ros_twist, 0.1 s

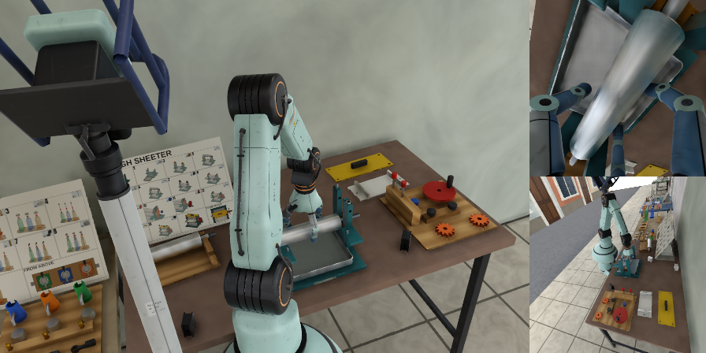R 293 -225 99, 0 0 -100, 100 3 0, 84, tips 0 -50 146, 43 25 146, -43 25 147. Base. Camera -629 100 978, 80 -18 -57, -29 -95 -10

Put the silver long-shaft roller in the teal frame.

twist: {linear: {x: 0.000, y: 0.000, z: 0.140}, angular: {x: 0.00, y: 0.00, z: 0.00}}
gripper: {position: 0.084}
thumb: {thumb_x: 0.000, thumb_y: 0.000, thumb_z: 0.000}
index: {index_x: 0.000, index_y: 0.000, index_z: 0.000}
middle: {middle_x: 0.000, middle_y: 0.000, middle_z: 0.000}
cmd_vel: {linear: {x: 0.000, y: 0.000}, angular: {z: 0.00}}
